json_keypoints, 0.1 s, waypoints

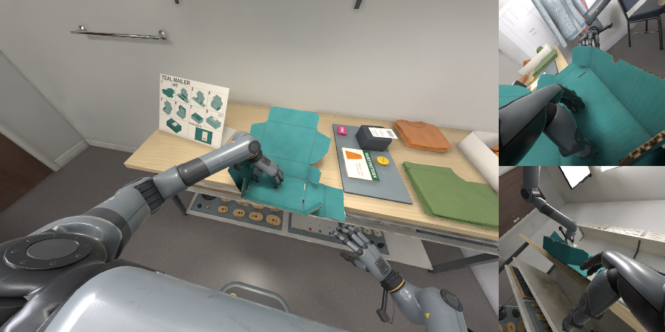R 374 -260 776, 54 59 -60, 40 45 80, 91, tips 17 -7 123, 29 101 125, 6 101 125, -17 101 121. L 546 45 818, 1 0 -100, 3 100 0, 67, tips 16 -5 124, 27 -88 125, 6 -88 124, -16 -89 121. Base. Camera 121 18 1409, 64 16 -75, 24 -97 0
{"right": {"points": [308.5, -330.3, 847.6, 351.3, -284.6, 731.1, 395.9, -234.8, 820.2], "thumb": [16.8, -7.0, 123.5], "index": [28.5, 100.7, 124.9], "middle": [5.6, 101.1, 124.8], "ring": [-17.4, 101.0, 121.2]}, "left": {"points": [545.0, 45.4, 938.5, 547.3, 88.4, 818.3, 544.7, 1.7, 818.6], "thumb": [16.5, -4.9, 123.6], "index": [27.3, -87.8, 124.8], "middle": [5.6, -88.4, 124.0], "ring": [-16.4, -89.3, 120.7]}, "base": [0.0, 0.0, 0.000]}

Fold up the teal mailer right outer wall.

{"right": {"points": [313.8, -338.6, 815.6, 354.4, -290.5, 698.1, 398.8, -238.6, 791.9], "thumb": [16.8, -10.1, 122.8], "index": [29.1, 103.4, 124.2], "middle": [5.6, 104.1, 125.0], "ring": [-18.1, 104.9, 121.1]}, "left": {"points": [545.3, 47.2, 923.4, 546.6, 91.0, 803.8, 544.1, 5.2, 803.1], "thumb": [16.5, -6.3, 123.8], "index": [27.3, -87.9, 125.4], "middle": [5.6, -87.7, 124.2], "ring": [-16.8, -89.1, 120.7]}}
